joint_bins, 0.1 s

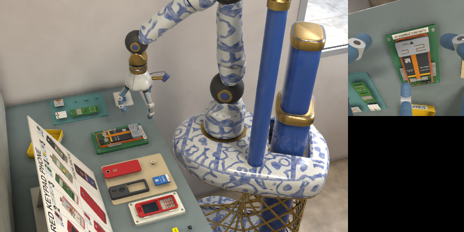R joints 1 -2 8 133 0 50 -70, 348 38 113, 0 -1 -100, 20 98 -1, 97, tips 0 -56 146, 49 28 146, -49 28 146. Torso joints 449. Base. Camera -25 1240 1000, 17 -79 -59, -98 -21 0

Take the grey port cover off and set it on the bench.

128 128 128 128 128 128 129 175 128 128 128 128 128 128 128 128 128 128 128 128 128
